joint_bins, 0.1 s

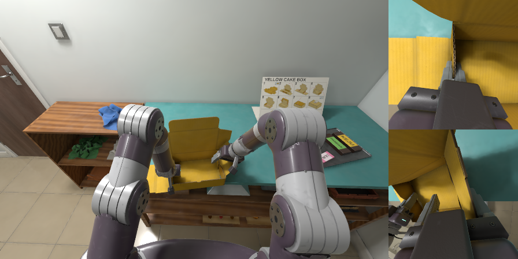R joints 0 25 21 104 53 25 -45, 482 -112 893, 23 34 -91, 0 -94 -35, 71. L joints -12 48 -5 132 17 -23 -5, 467 124 820, 47 2 -88, 1 -100 -1, 9. Torso joints 661. Base. Camera 21 0 1542, 72 2 -69, 3 -100 0

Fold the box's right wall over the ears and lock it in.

127 130 129 127 129 125 127 181 128 128 128 128 128 128 128 0 128 128 128 128
